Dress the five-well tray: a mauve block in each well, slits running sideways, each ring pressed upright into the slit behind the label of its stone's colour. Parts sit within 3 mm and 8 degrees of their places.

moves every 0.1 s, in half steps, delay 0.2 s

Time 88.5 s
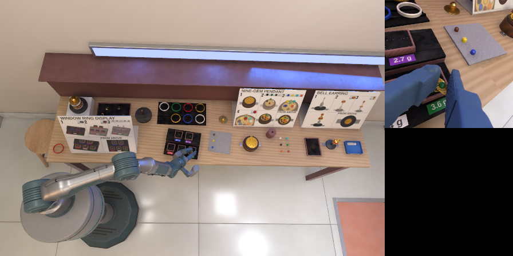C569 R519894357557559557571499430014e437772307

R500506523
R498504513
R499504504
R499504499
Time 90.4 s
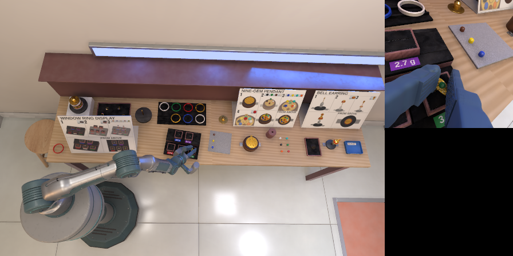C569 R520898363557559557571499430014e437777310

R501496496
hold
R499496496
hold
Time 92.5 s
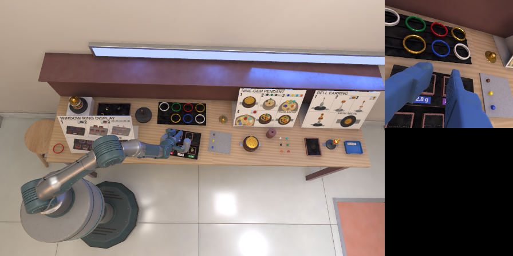C569 R494868383536565567593478471024e424748316

R418444560488456483500
R415446562489456483500
R413452560491458482500
R412456557490458483500
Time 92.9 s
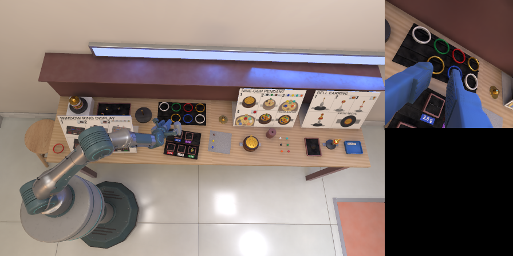C569 R477857396523568570593465504024e415737321

R409458557491458484500
R407464555492458483500
R403470553491458482500
R400476551491458483500
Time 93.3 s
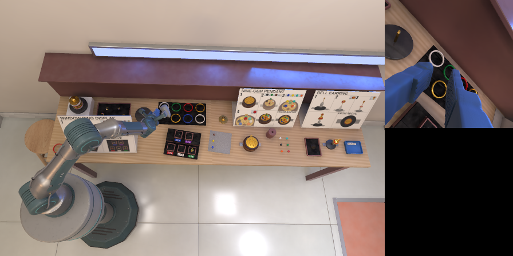C569 R459848409510571570582454534024e405729326

R398486547493458482500
R395496543493456483500
R394508538491456485500
R393516532488456486500
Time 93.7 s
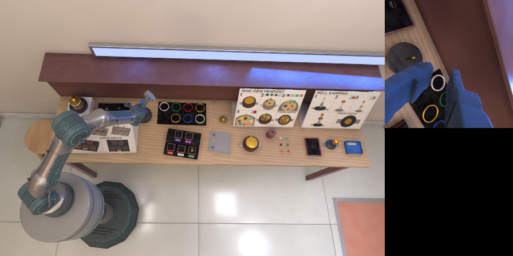C569 R438845420499575566560448560024e395725331

R394526526489456485500
R394534522489454485500
R397544517488452484500
R403552513489452483500
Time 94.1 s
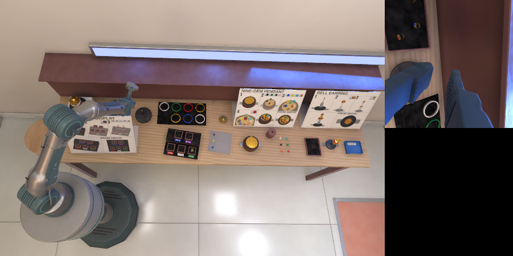C569 R415849428488581558531448580024e387725338

R408560510489452483500
R412568506488452484500
R419576502488452485500
R425580500489454484500
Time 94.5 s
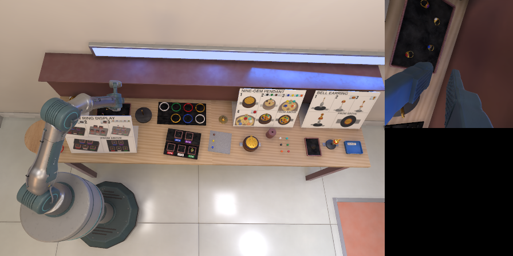C569 R395862431480588544493454589024e380730347

R426580498490454485500
R426580498491452484500
R426580498492450485500
R427578498493452484500
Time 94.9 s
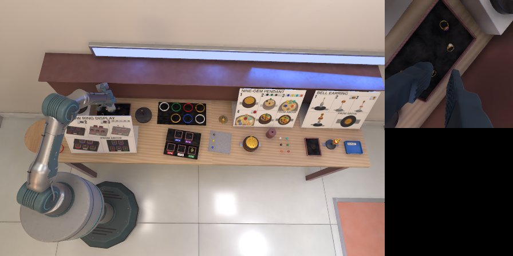C569 R379880431478593528458465583024e374740358

R440566498495458486500
R453550499498468490500
R476526498499482496500
R490508498
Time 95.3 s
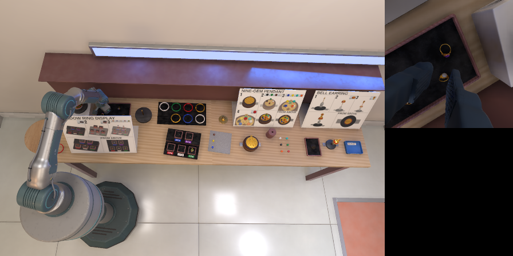C569 R365896431481597516429475566024e365752368

R500498497
hold
hold
hold
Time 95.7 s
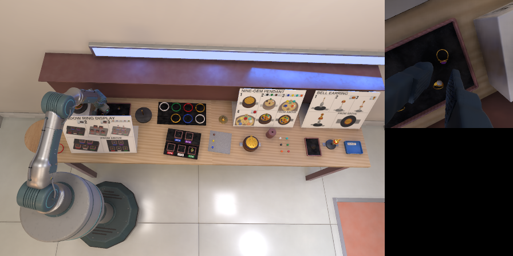C569 R363898431481597515425476562024e363755370

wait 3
R502502506
R502506514502498499500
R501514520502496499500
R500518518500496500500
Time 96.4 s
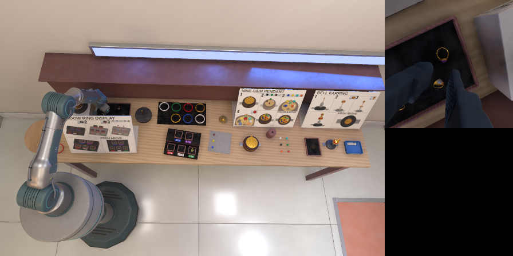C569 R363899432481597515426476562024e363756370

R499518511
R501516504
R500516497
R499512498
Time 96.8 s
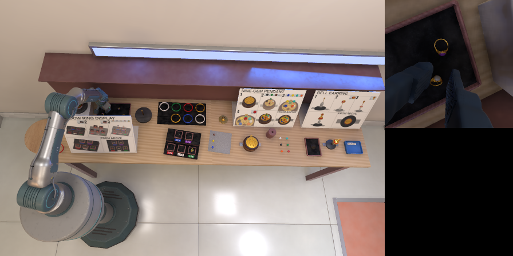C569 R363903436481597514424476560024e363761372

R499508498
R499506498
hold
hold
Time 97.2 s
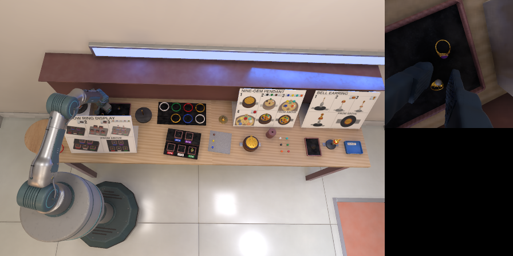C569 R364906436481597515424476560024e363764373

hold
R499498498501500502497
R500498500504500505500
hold
hold
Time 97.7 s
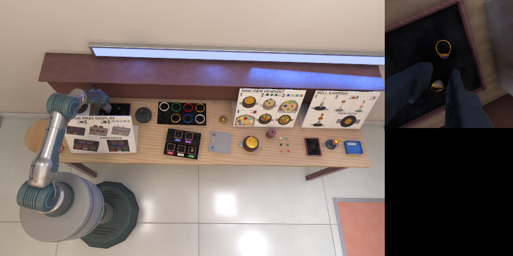C569 R364906436481597515424475560024e364764373

hold
hold
hold
R499498496504498502496
R499498496507498505500
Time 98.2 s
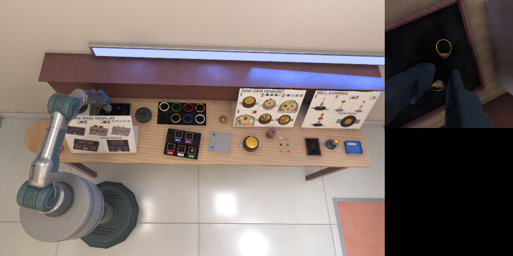C569 R364906436479596516425473560021e364765373

R498498497504500505500
R499498498
hold
R499498498
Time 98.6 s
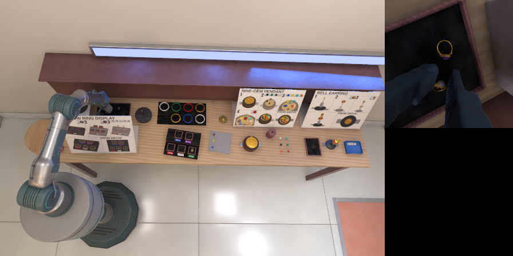C569 R364906436476595519425470559017e366765372

hold
hold
hold
R499498498501500502497
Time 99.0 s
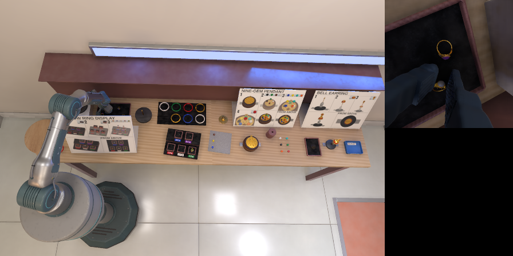C569 R364907436476595519425470559017e366765372

R499498498502500503500
R500498497502500503500
hold
hold
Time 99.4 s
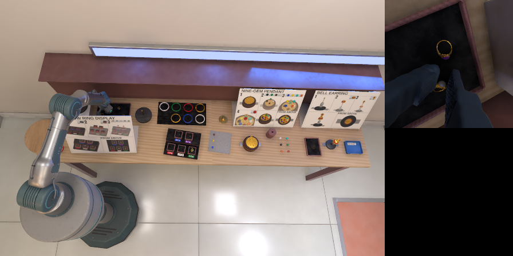C569 R364907436475595520425468559015e366765372

R499498498
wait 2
R499496498500500500495
R499494498
R499494498500500500495
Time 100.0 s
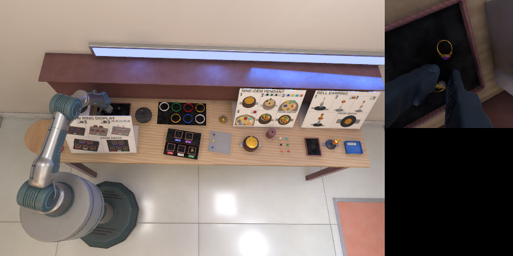C569 R364907436475595520426468559015e366765372

R498496497500500500504
hold
hold
hold
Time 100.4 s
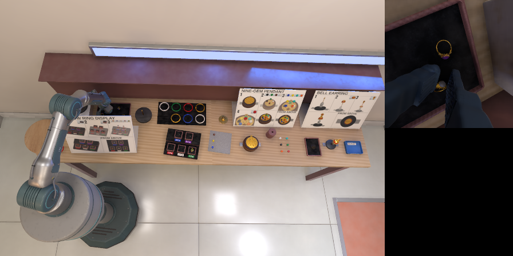C569 R363906436475595520426468559014e366765372

hold
R500480497
R503462498
R515440496503504500500
R529426495504506499500
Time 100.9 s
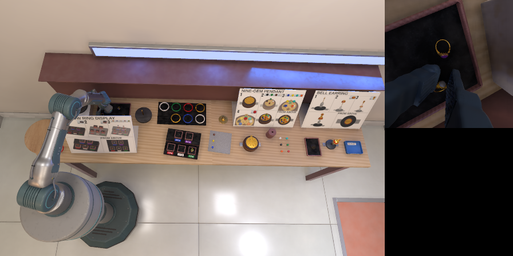C569 R364904436475595520426468559014e366763372

R552416494504508499500
R567414493506512498500
R576414493506514498500
R577414492507512496500
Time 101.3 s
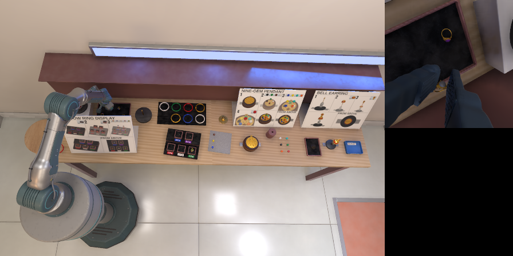C569 R372888435476594524429466561014e369751366

R577416493510512496500
R575416493510514496500
R575416491510514495500
R579416490510514495500
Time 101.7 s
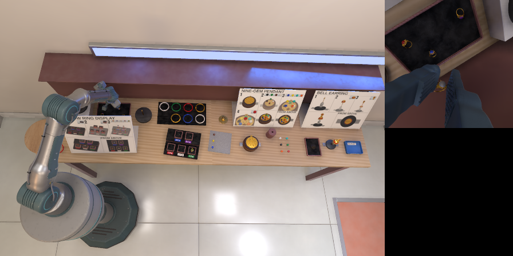C569 R389870434481593533434463566014e375739357

R584426485510518498500
R588440476510526503500
R593460465509534512500
R597480454505540518500
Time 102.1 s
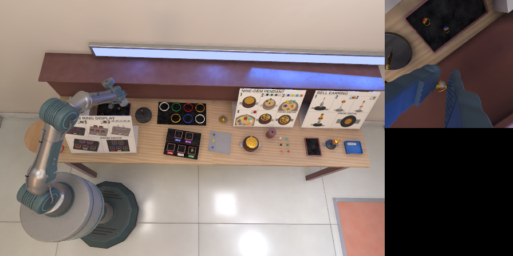C569 R407854432488590541442460571014e380729347

R594502447505544523500
R590518442505546528500
R589526440506548530500
R590526440507548529500
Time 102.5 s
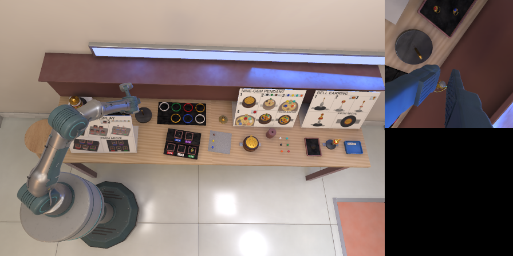C569 R427852422488586549473449582014e390727338

R587526439508548528500
R586526440510548527500
R587528441512548526500
R590528440513548525500
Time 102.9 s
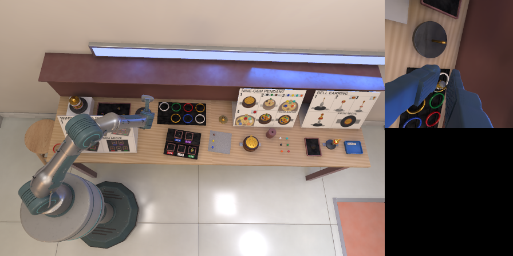C569 R447858409489581558515444581014e404733332

R590526440515548524500
R591526439517546522500
R590526438519546521500
R589528441518546520500
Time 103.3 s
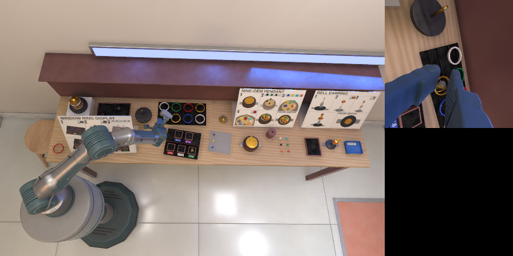C569 R466864397496572569552443563014e416741323

R582530442521546520500
R573532443522548521500
R563536447523548522500
R552538450524548524500
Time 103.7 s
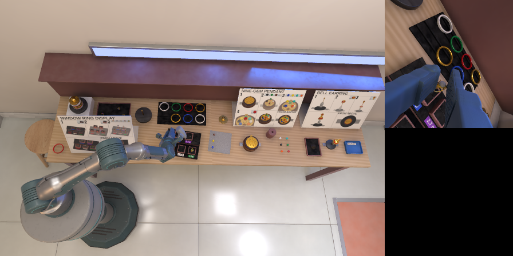C569 R485871384510562578578447533014e427751314

R543540453526548525500
R536540452525548523500
R527540456524546523500
R518538458525546523500
